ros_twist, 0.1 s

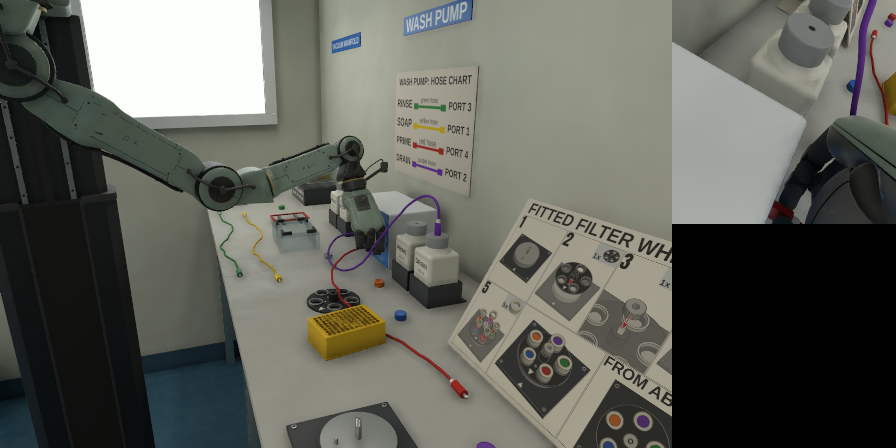R 125 703 50, -27 19 -94, 93 -20 -31, 2, tips 23 40 128, 25 68 131, 8 54 76, -14 51 68. Base. Camera 1075 91 458, -84 45 -29, 48 88 -1

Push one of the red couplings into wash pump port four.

twist: {linear: {x: 0.003, y: 0.011, z: -0.003}, angular: {x: 0.00, y: 0.00, z: 0.00}}
gripper: {position: 0.000}
thumb: {thumb_x: -0.002, thumb_y: 0.019, thumb_z: -0.010}
index: {index_x: 0.003, index_y: -0.017, index_z: -0.016}
middle: {middle_x: 0.000, middle_y: 0.000, middle_z: 0.000}
ring: {ring_x: 0.000, ring_y: 0.000, ring_z: 0.000}
cmd_vel: {linear: {x: 0.000, y: 0.000}, angular: {z: 0.00}}
